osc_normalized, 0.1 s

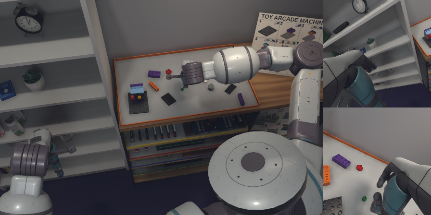R 754 -183 79, 6 -4 -100, 84 -54 7, 6, tips 25 40 133, 27 77 136, 9 54 93. L 561 473 274, 0 0 -100, -100 0 0, 119, tips 21 14 152, 30 -130 154, 6 -130 154. Camera 28 340 1183, 49 -26 -83, -47 -88 0

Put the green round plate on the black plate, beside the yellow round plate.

[0.005, 0.011, -0.050, 0.000, 0.000, 0.000, 0.90, 0.000, 0.000, 0.000, 0.000, 0.000, 0.000, 0.000, 0.000, 0.000, 0.000, 0.000, 0.000, 0.000, 0.000, 0.000, -1.00, 0.000, 0.000, 0.000, 0.000, 0.000, 0.000, 0.000, 0.000, 0.000]
